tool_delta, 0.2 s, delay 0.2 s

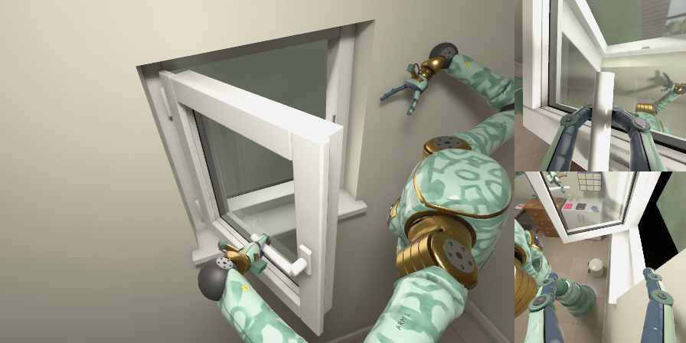R 342 394 785, -74 59 -31, -42 -5 90, 83, tips 0 -50 96, 0 49 97. L -36 507 423, 43 48 76, 39 -86 32, 0, tips 0 6 96, 0 2 94. Camera 1993, -7 59 80, 99 11 0

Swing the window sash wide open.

R501500501 L529467450497504509500t500484491i500516489
